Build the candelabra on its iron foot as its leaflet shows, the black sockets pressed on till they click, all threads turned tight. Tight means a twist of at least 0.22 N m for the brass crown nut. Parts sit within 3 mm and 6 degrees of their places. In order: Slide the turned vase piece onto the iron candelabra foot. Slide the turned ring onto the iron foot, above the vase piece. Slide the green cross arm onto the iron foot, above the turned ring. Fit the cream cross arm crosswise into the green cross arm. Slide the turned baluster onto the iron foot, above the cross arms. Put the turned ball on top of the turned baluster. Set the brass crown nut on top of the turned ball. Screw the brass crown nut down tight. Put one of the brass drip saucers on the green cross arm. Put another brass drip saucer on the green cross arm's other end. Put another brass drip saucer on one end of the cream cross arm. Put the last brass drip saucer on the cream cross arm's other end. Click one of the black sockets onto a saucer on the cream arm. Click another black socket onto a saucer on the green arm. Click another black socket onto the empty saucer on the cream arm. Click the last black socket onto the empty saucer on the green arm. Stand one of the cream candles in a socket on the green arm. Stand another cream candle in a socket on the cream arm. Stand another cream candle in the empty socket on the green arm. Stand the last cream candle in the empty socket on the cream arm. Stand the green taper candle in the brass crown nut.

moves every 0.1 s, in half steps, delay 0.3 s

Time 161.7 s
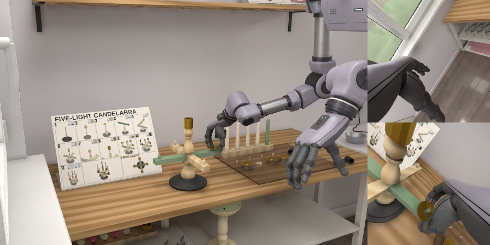C515 R534619602498600497443501582050t515513624i523578626m505578625r489540564l473538557e630552584 L573579433517597486598484511096t515512623i526395624m505394625r484394622l460398603e664548458

Rt500497500i500503500m500502500
Rt500499500i500503500m500502500r500500501l500500501
Rm500502500
Rr500500502l500500502
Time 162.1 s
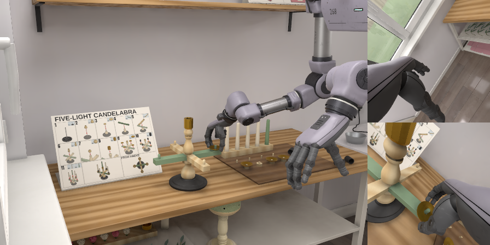C515 R534619602498600497443501582056t515510624i524581626m505581625r489540564l473538557e630552584 L573579433517597486598484511096t515512623i526395624m505394625r484394622l460398603e664548458

R500488500t500498500i500503500m500504500
R502464502t500496500i500505500m500506500
R512460510502502500500m500505500
R531478525504506501500
R556506541506508501500
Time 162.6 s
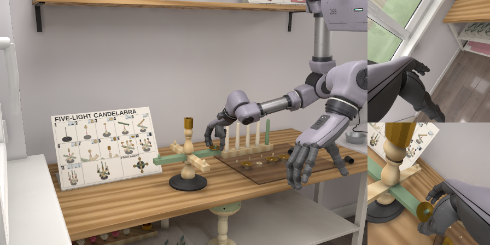C515 R534616602498600497443501582061t515509624i524585626m505585625r489540566l473538559e630552584 L573579433517597486598484511096t515512623i526395624m505394625r484394622l460398603e664548458

R584530554508510501500
R600546562508510501500
R611552564506510501500
R612552564504508501500
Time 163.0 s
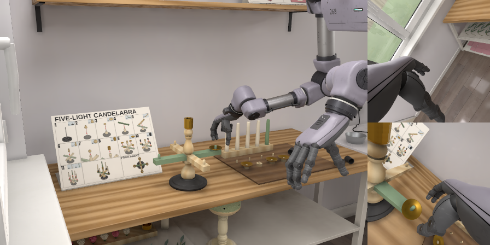C515 R546615610497600501447498585065t515507624i524587626m505588625r489540566l473538559e640550589 L573579433517597486598484511096t515512623i526395624m505394625r484394622l460398603e664548458

R616550563502506500500
R616544561500506500500
R616540559498506498500
R615536557497504496500
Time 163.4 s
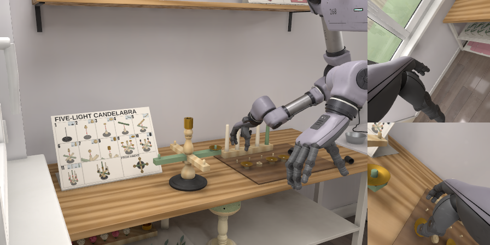C515 R570626624497600504452495588065t515507624i524587626m505588625r489540566l473538559e656542600 L573579433517597486598484511096t515512623i526395624m505394625r484394622l460398603e664548458

R609528554495504497500
R588520542495504497500
R566514529495504497500
R540508518
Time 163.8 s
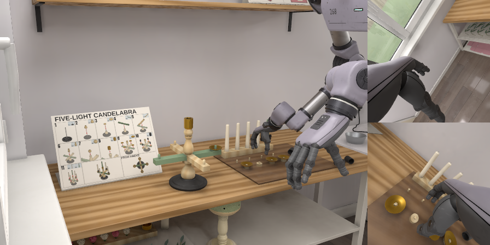C515 R594634636499600502455497589065t515507624i524587626m505588625r489540566l473538559e666532609 L573579433517597486598484511096t515512623i526395624m505394625r484394622l460398603e664548458

R515504507498502500500
hold
R498500500
hold
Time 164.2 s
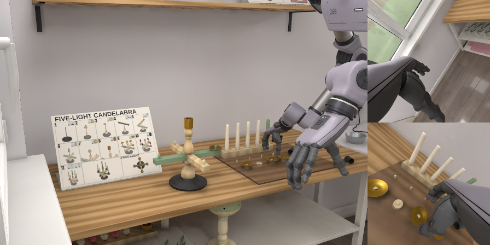C515 R604636640500600500457500590065t515507624i524587626m505588625r489540566l473538559e669529613 L573579433517597486598484511096t515512623i526395624m505394625r484394622l460398603e664548458

hold
R500514500
R500528500502500498500
R500534498
R500534498
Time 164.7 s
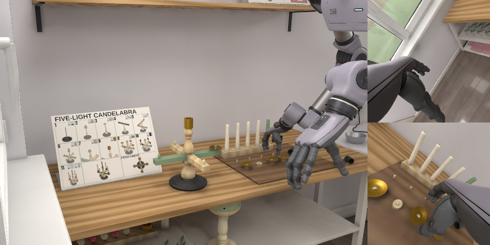C515 R604637641500600500458500591065t515507624i524587626m505588625r489540566l473538559e669529612 L573579433517597486598484511096t515512623i526395624m505394625r484394622l460398603e664548458

R500530500
R500524500
hold
R500504500
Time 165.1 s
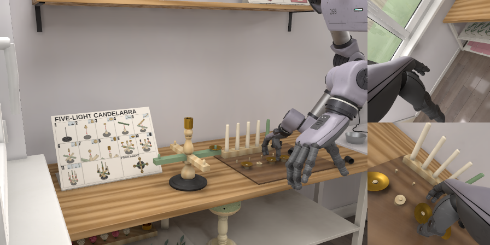C515 R604644640501600500458500591065t515507624i524587626m505588625r489540566l473538559e664534610 L573579433517597486598484511096t515512623i526395624m505394625r484394622l460398603e664548458

hold
R500500500t500504500i500497500m500497500
Rt500508500i499494500m500493500
Rt500506500i499491500m500490500
Rt500505500i500496500m500495500
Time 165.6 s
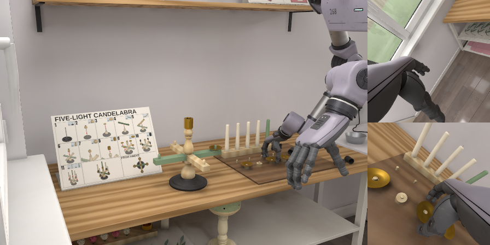C515 R603646640501600500458500591065t515507624i524587626m505587625r489540566l473538559e663535609 L573579433517597486598484511096t515512623i526395624m505394625r484394622l460398603e664548458

Rt500499500i500495500m500495500
Rt501501500i500499500m500501500r500500499
Rm500501500l500500499
Rt500503500i500499500m500499500r500500498
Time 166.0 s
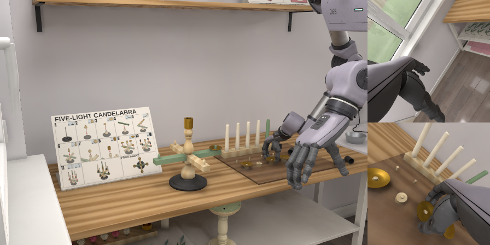C515 R604646640501600500458500591051t515513624i523579626m505579625r489540566l473538559e663535609 L573579433517597486598484511096t515512623i526395624m505394625r484394622l460398603e664548458

Rt500503500m500499500l500500498
hold
Rt500503500m500499500
hold
hold
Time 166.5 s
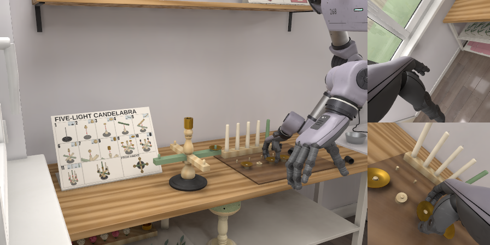C515 R604646640501600500458500591050t515513624i523578626m505578625r489540564l473538557e663535609 L573579433517597486598484511096t515512623i526395624m505394625r484394622l460398603e664548458

R500476500
R496452501
R484448499502498500500
R462462494504496499500
R429476486504492501500
R398484483507490503500
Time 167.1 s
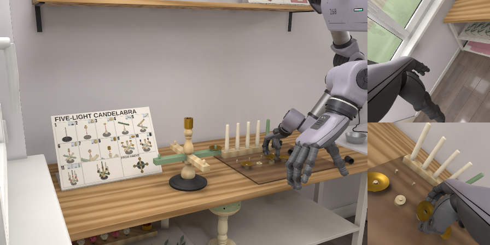C515 R603639640501600501457500591050t515513624i523578626m505578625r489540564l473538557e667531611 L573579433517597486598484511096t515512623i526395624m505394625r484394622l460398603e664548458

R377486479507488503500
R370482474505486503500
R367476472503486506500
R365472473503488506500
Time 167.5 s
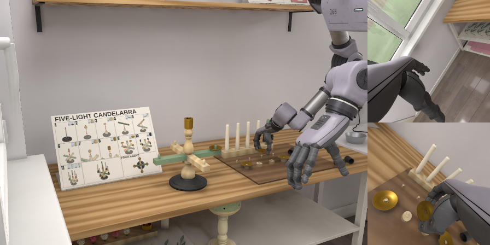C515 R586635638499600504452496588049t515513624i523578626m505578625r489540564l473538557e659537609 L573579433517597486598484511096t515512623i526395624m505394625r484394622l460398603e664548458

R367470472503488506500
R371466471501488504500
R373462471499488504500
R373458469499486504500
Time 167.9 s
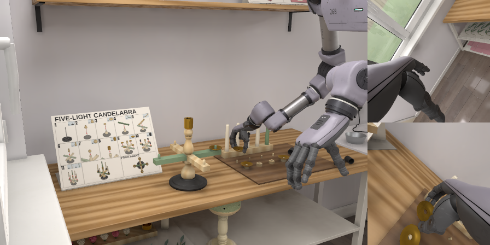C515 R557629632496600507444492582049t515513624i523578626m505578625r489540564l473538557e643545605 L573579433517597486598484511096t515512623i526395624m505394625r484394622l460398603e664548458

R374454463497486505500
R375454459495486505500
R378454454493486505500
R380454450492484503500
